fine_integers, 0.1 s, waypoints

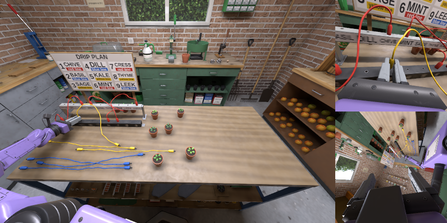R 310 -367 561, 37 78 -51, -89 14 -44, 94. L 479 739 71, 97 -1 -26, 0 -100 1, 14. Base. Head 15 42. Camera 131 22 606, 72 19 -67, 26 -97 0
31021,-36664,56081,-15617,14361,3556,9400,47936,73922,7077,24890,9,19054,1359,0,0,0,2634,7340

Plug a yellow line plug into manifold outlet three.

31020,-36663,56081,-15620,14360,3556,9400,47853,73903,6620,24889,-3,19055,24,-1,1,13,2576,7334
